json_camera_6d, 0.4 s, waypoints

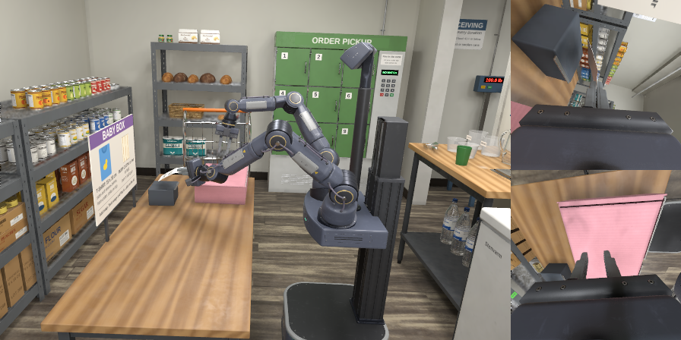R -159 -97 1910, -20 97 15, 98 20 5, 29. L -325 4 1673, -78 -6 63, -18 -94 -30, 0. Base. Camera 666, 4 -95 -30
{"right": {"position": [-0.159, -0.097, 1.910], "rotation": [-0.023, -0.161, 0.987, 0.979, 0.199, 0.055], "gripper": 0.029}, "left": {"position": [-0.325, 0.004, 1.673], "rotation": [-0.604, 0.346, -0.718, -0.176, -0.936, -0.304], "gripper": 0.000}, "base": [0.000, 0.000, 0.000]}

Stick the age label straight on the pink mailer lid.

{"right": {"position": [-0.159, -0.097, 1.910], "rotation": [-0.023, -0.161, 0.987, 0.978, 0.199, 0.055], "gripper": 0.029}, "left": {"position": [-0.301, -0.019, 1.682], "rotation": [-0.604, 0.365, -0.708, -0.211, -0.931, -0.299], "gripper": 0.000}, "base": [0.000, 0.000, 0.000]}
